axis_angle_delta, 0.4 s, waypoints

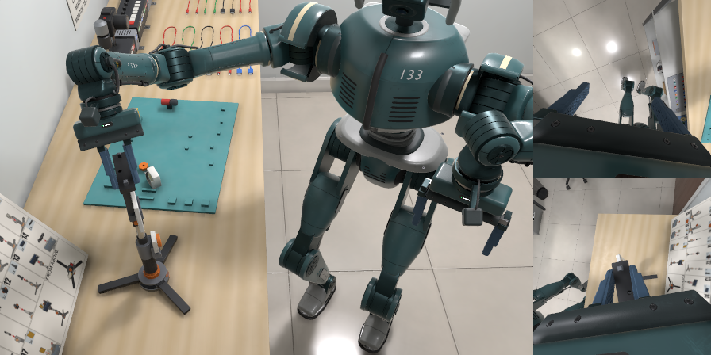R 593 -293 364, 29 43 -86, 79 -61 -4, 27. L 387 253 353, 0 0 -100, 0 -100 0, 110. Base. Camera 1003 269 1025, -59 -37 -71, -53 85 0

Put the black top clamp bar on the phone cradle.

right position: 0.0 0.0 -0.7; gripper: 0.0
base: 0.0 0.0 0.0
